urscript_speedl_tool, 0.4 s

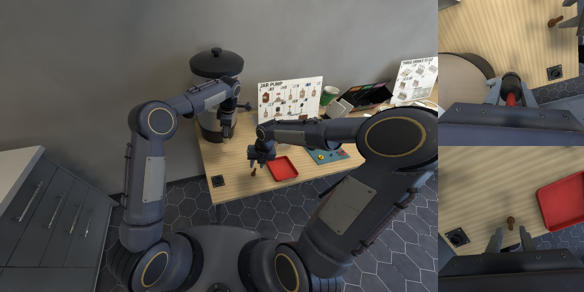R 176 584 372, 0 100 0, 100 0 -6, 35. L 36 498 515, 0 100 0, -15 0 -99, 36. Base. Camera 672, 0 77 64, 100 0 0

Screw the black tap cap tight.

speedl(in_tool([0.000, 0.000, 0.000, 0.00, 0.00, 0.00]), a=5) # right
rq_move(174) # right
speedl(in_tool([0.000, 0.002, 0.001, 0.01, -0.01, 0.55]), a=5) # left
rq_move(136) # left
set_base([0.000, 0.000, 0.000])
